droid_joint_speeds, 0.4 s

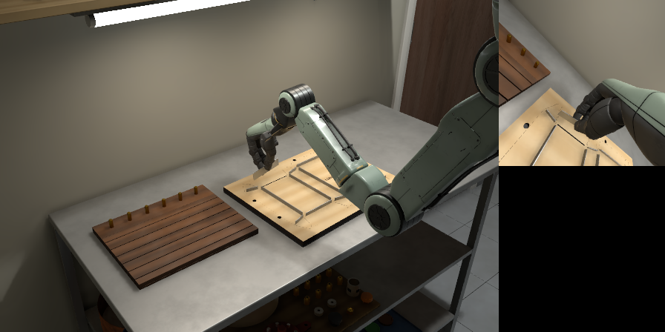R joints -4 21 100 -5 -84 -6, 696 35 84, 1 -13 -99, 99 11 0, 0, tips 19 47 149, 30 63 150, 8 64 149, -13 52 68. Torso joints 639. Camera -299 771 798, 71 -49 -50, -57 -82 -1

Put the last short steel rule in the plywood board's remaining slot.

[0.10, -0.04, -0.06, 0.06, 0.10, -0.09, 1.00, 0.000, 0.000, 0.000, 0.000, 0.000, 0.000, 0.000, 0.000, 0.000, 0.000, 0.000, 0.000, 0.000]
